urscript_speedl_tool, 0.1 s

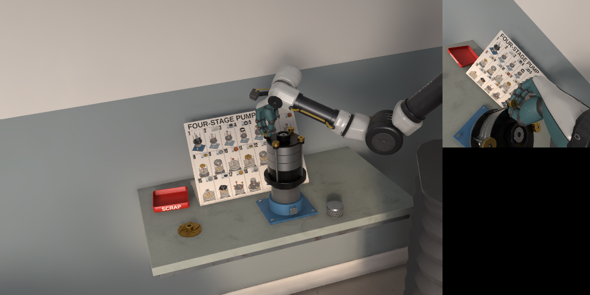R 95 600 1369, 0 100 0, -44 0 90, 12, tips 16 32 124, 24 60 125, 6 59 125, -10 40 61, -21 40 56. Base. Camera 880, -4 43 90, 100 9 0

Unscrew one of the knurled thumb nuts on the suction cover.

speedl(in_tool([0.000, 0.000, 0.000, 0.01, 0.03, -1.97]), a=5)
rq_move(255)
set_thumb([0.000, 0.000, 0.000])
set_index([0.000, 0.000, 0.000])
set_middle([0.000, 0.000, 0.000])
set_ring([0.000, 0.000, 0.000])
set_little([0.000, 0.006, -0.013])
set_base([0.000, 0.000, 0.00])
